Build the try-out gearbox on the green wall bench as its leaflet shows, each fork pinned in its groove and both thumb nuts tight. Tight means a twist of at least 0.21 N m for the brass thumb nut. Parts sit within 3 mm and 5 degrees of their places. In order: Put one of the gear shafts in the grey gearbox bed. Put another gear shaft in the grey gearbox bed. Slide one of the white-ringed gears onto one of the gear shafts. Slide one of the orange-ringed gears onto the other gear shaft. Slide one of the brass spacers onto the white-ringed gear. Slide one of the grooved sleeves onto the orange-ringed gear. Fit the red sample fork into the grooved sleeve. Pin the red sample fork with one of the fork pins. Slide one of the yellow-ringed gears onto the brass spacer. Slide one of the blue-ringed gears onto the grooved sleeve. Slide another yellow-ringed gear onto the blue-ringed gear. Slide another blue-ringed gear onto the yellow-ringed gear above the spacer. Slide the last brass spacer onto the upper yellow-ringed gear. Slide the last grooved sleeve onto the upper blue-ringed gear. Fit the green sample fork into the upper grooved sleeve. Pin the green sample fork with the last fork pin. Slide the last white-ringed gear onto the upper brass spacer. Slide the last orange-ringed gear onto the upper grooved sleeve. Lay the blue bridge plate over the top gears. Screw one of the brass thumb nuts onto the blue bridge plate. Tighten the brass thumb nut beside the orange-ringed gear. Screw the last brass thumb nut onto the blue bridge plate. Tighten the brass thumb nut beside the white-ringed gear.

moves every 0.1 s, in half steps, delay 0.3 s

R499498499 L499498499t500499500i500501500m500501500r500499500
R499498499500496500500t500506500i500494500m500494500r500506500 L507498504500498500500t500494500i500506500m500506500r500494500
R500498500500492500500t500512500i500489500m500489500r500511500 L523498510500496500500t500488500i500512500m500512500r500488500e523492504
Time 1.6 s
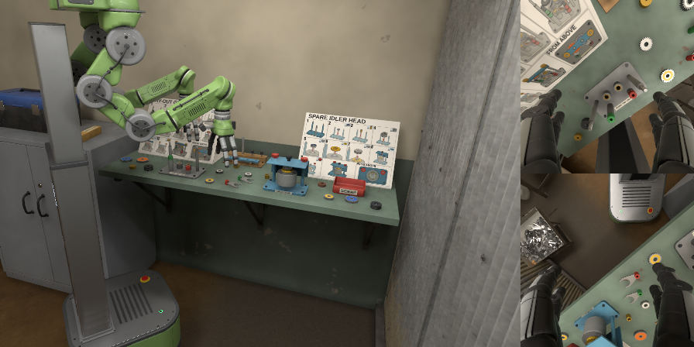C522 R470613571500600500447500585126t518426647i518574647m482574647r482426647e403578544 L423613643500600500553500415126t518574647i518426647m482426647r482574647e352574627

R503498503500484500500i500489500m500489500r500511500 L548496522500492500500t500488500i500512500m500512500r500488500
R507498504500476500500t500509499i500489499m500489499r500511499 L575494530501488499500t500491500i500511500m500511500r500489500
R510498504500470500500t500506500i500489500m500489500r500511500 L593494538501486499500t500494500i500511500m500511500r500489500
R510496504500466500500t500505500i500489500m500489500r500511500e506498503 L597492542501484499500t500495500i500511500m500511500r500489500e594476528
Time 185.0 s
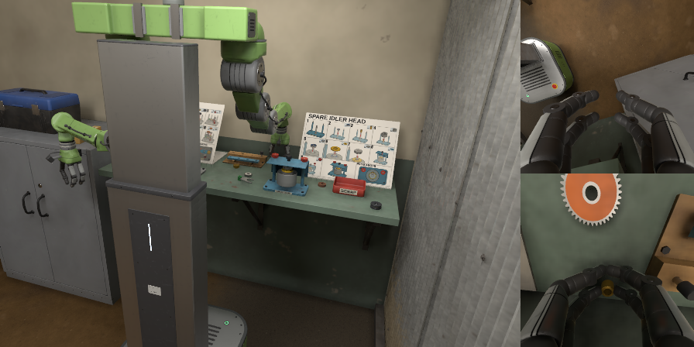C522 R531650677501599514401500511000t519492643i518505643m482516646r482485646e508583595 L309658602500600500420500560023t519520646i518480647m482480647r482519647e378599567

R487432491
R460436480500496500500t500498501i500503501m500494498r500506498
R432452467498494500500t500504498i500494498m500487495r500512495
R417466459498494500500t500507497i500489496m500484494r500516493
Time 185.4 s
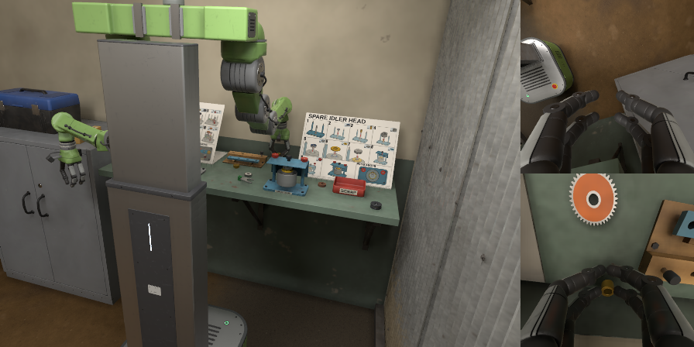C522 R530642677502599515401500511002t519490644i518508643m482517646r482484646e508583594 L310658602500600500420500560023t519520646i518480647m482480647r482519647e378599567

R411472456498492500500m500484494
R409474456498492500500i500494498
R409474456498492500500t500497501i500504502m500494498r500506498
R409476456498492500500t500495502i500507503m500497499r500503499
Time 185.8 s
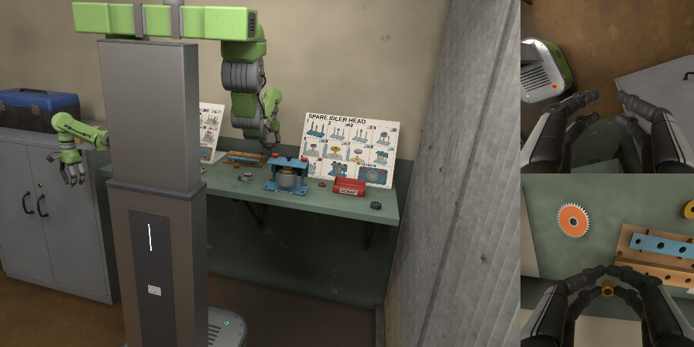C522 R513632669501599515400500506000t519492643i518505642m482516646r482485646e499590586 L309658601500600500420500560023t519520646i518480647m482480647r482519647e378599567

R409476456498492502500
R409474456498492502500t500501500i500499499m500491497r500509497
R409474456498492500500t500507497i500491495m500484494r500515494
R409474456498492500500i500490495r500516494
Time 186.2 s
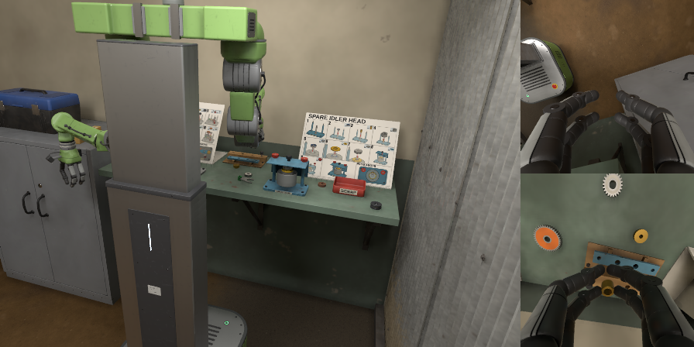C522 R493626660501599515400500501006t519488645i518510645m482517646r482484646e490593579 L309658602500600500420500560023t519520646i518480647m482480647r482519647e378599567

R409474456498492502500i500493497
R409476456498492502500t500501500i500499500m500489496r500512496
R409476456498492500500t500495502i500507503m500497499r500504499
R409474456498492500500
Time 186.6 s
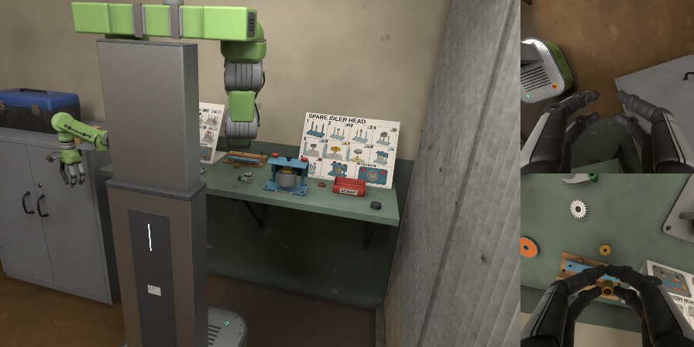C522 R475621652500599515400500496000t519492643i518505642m482516646r482485646e485593575 L309658602500600500420500560023t519520646i518480647m482480647r482519647e378599567

R411474456498492500500t500498501i500503501m500494498r500506498
R411474456498492500500t500504498i500495497m500488495r500512495
R411474456500492502500t500507497i500490496m500484494r500516494
R411474456500492502500m500484494r500516494
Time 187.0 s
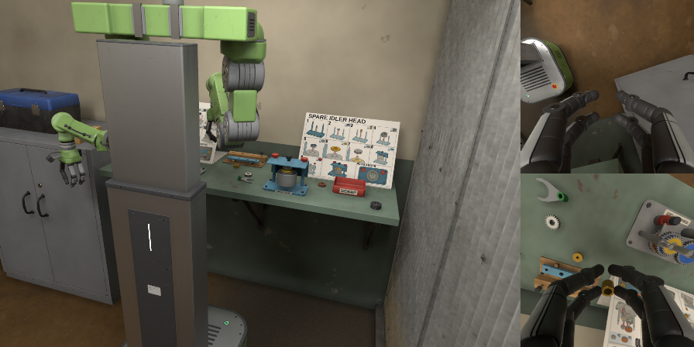C522 R455616643499599514401501490006t519488645i518510644m482517646r482484646e477591570 L309658602500600500420500560023t519520646i518480647m482480647r482519647e378599567

R415478457500492502500
R432498465498494502500t500497501i500504502m500494498r500506498
R453518475498496500500t500495502i500507503m500497499r500503499
R474524487500496500500
